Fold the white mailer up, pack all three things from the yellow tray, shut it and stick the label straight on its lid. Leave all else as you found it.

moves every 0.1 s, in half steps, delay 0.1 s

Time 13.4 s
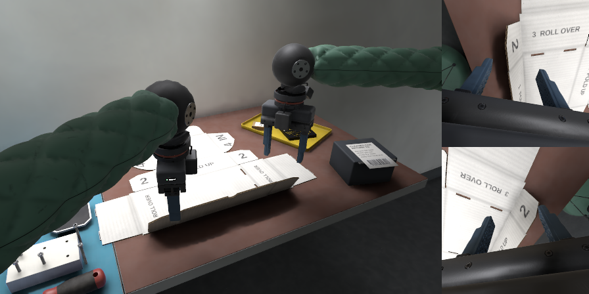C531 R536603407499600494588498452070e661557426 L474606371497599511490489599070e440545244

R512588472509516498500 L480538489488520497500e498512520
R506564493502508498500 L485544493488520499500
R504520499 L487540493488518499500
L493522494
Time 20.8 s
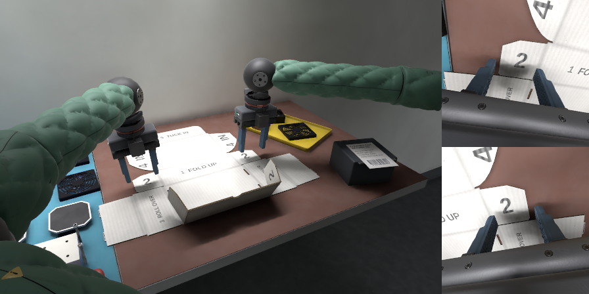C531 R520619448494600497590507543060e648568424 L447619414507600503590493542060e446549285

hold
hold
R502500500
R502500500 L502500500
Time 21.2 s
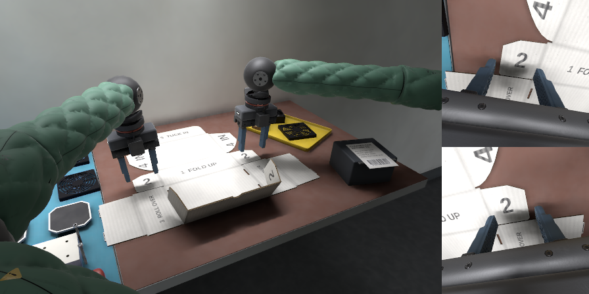C531 R520618448494600497590507543060e648568424 L447618414506600503590493542060e446549285

R502500500 L504498501
hold
hold
hold
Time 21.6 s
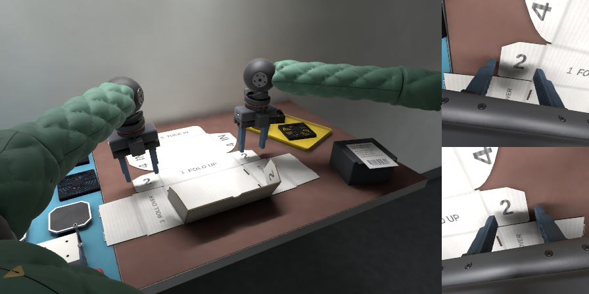C531 R520619448494600497590506543060e648568424 L447619414506600503590493542060e446549285

R500510500 L502508498
R498522500 L505520497
R497528497 L505526497
R497522497 L505524497
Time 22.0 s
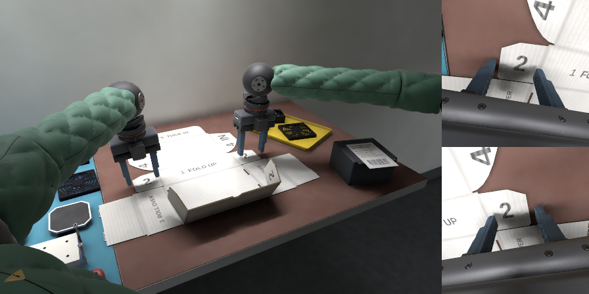C531 R519623448494600497590506543060e647570424 L448622414506600503590493542060e446551285

R498510498 L505512497
R499500496 L506500499
R493500494500500502500 L512500503
R490500492 L517498506
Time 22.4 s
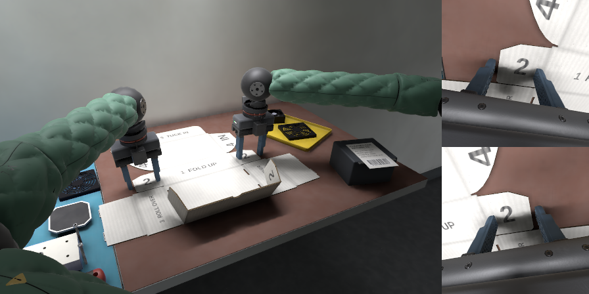C531 R518625448494600498590506543060e647572424 L448625414506600503590493542061e445552285

R490500492 L515498505
R493498492e481502494 L511496505
R493492492499498504500e483504494 L511490505500498498500e506504518
R493484492497498505500e486510497 L511482505501498496500e506500518
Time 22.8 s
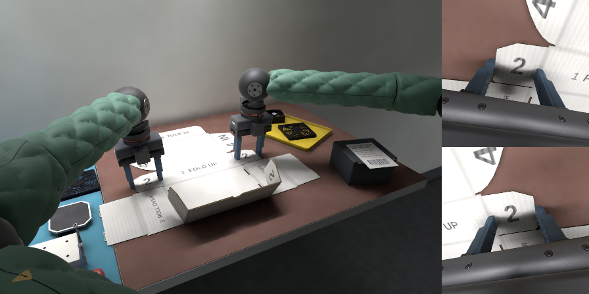C531 R517625447495600498590505543061e645571424 L449625414505600503590494543062e446552286

R493476492496498507500 L514476503503500495500e505500515
R492472490496498507500 L516474503504500493500
R490470490496500509500 L518470504504500493500
R486468489496500509500 L519468506504500493500
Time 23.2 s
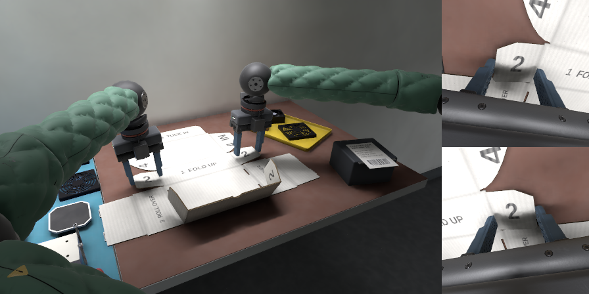C531 R517621447493600496590508543061e645570424 L450621415507600504590492544062e446550286

R485470486496498509500 L523468509504500491500
R481470486496498509500 L527470510504500491500
R475472484496500509500 L530474513504500491500
R471476481494500511497 L534476514504500491496
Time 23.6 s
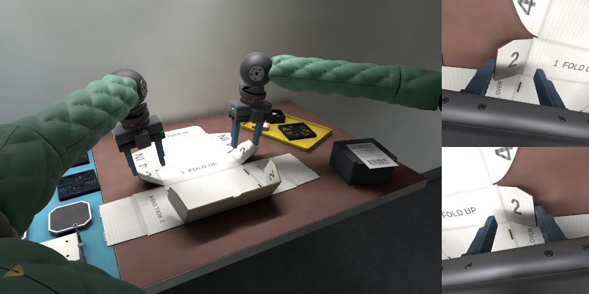C531 R514614446489599495589512543061e645568424 L452614416511599505589488544062e446549286

R471484481494500511500e475510493 L535482516505500489500
R471490481496500509490 L535488516505502489500
R471496481494500509500 L534498514506502489492e504512519
R473504482494500511492 L528504512506500489485e504510519
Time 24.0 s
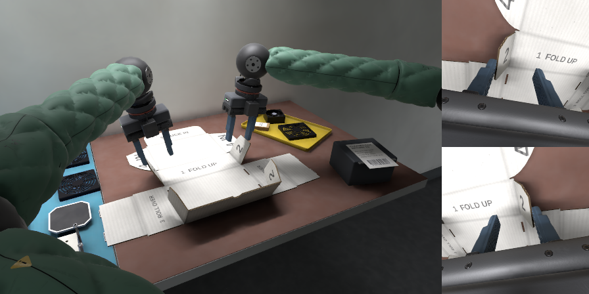C531 R509608443484598493589517543051e642566422 L458608419515599508589483543051e447548287

R475510484494500511500 L530510513505500489500e504518521
R475514484494500509494 L528514512504500491494
R477520485494500509500 L526520512504500491500
R481524486494500509493 L523524509504500491493
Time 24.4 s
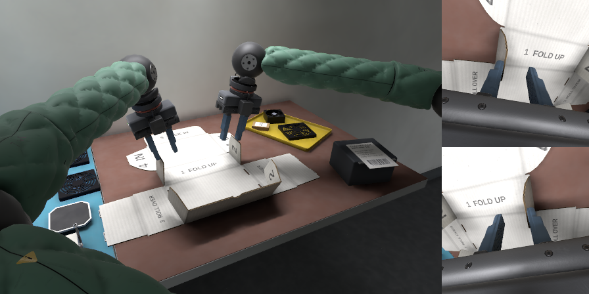C531 R503607441478597490587524543037e639567422 L464607421520597510588477543037e448548289

R482532488496500507500 L521532509504500491500
R484538488496500507500 L521536509504500493500
R486544489496500507500 L519542508504500493500
R488548491495500505500 L517546506503500495500
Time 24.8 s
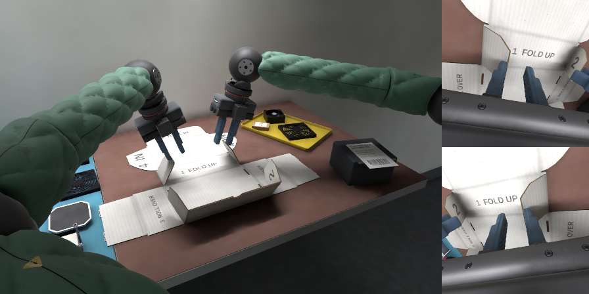C531 R498609438472595487585531542027e637571421 L469609424527595513586470542028e447551290

R492552492495500503500 L511548505503500495500
R488522489498500508500 L519520506505500495500
R495510487498500508500e491518496 L518508500505500495500e502514517
R498508489499500506500 L517508498503500497500
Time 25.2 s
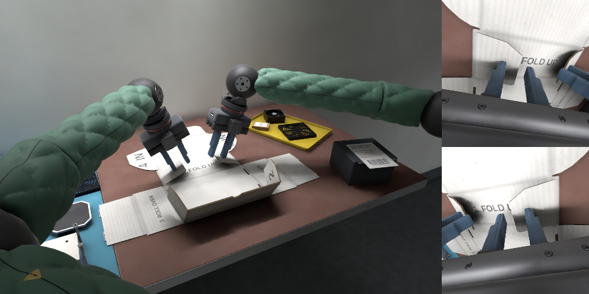C531 R494619437468593485584536541030e637578421 L471619426531594515584465541030e446556290

L508506500
R500504500 L504504501500500498500
hold
hold
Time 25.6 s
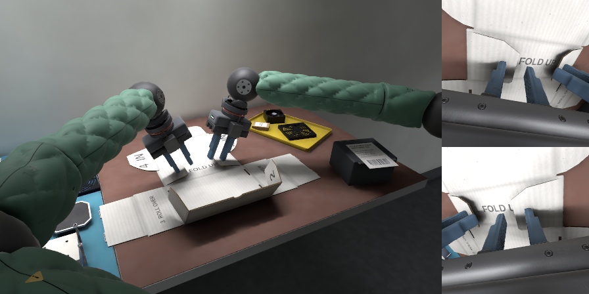C531 R494620436467593484584537541030e637579421 L473620426533593516583463541030e446557290

hold
hold
R504496499
L501496496
